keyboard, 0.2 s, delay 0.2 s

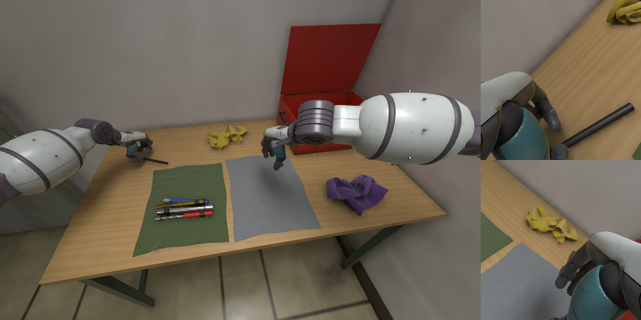R 113 462 465, 0 100 1, -33 -1 95, 44, tips 21 26 153, 30 91 154, 6 90 154. L -444 596 619, 0 100 0, -25 0 -97, 10, tips 24 -36 133, 26 -80 135, 9 -54 93. Base. Head -12 45. Camera 1420, 0 71 71, 100 0 0

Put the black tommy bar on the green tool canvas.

L> f8
